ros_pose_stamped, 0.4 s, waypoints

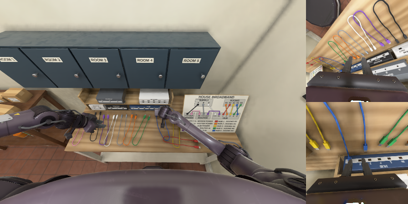R 565 -65 82, 56 2 -83, -2 100 0, 28. L 409 316 185, 32 -33 -89, 72 70 0, 28. Base. Head 0 52. Camera 129 1 769, 61 0 -79, 0 -100 0
right_pose: {position: {x: 0.5648, y: -0.0645, z: 0.0822}, orientation: {x: -0.011, y: 0.956, z: 0.005, w: 0.292}}
right_gripper: {position: 0.0280}
left_pose: {position: {x: 0.4095, y: 0.3164, z: 0.1849}, orientation: {x: 0.378, y: 0.895, z: -0.091, w: 0.217}}
left_gripper: {position: 0.0279}
base: {forward: 0.0000, left: 0.0000, turn_left: 0.000}
head: {pan: -0.001, tilt: 0.907}

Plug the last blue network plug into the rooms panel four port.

right_pose: {position: {x: 0.5482, y: -0.0303, z: 0.0826}, orientation: {x: -0.032, y: 0.954, z: 0.011, w: 0.297}}
left_pose: {position: {x: 0.4099, y: 0.3170, z: 0.1844}, orientation: {x: 0.378, y: 0.896, z: -0.091, w: 0.217}}
base: {forward: 0.0003, left: 0.0000, turn_left: 0.000}
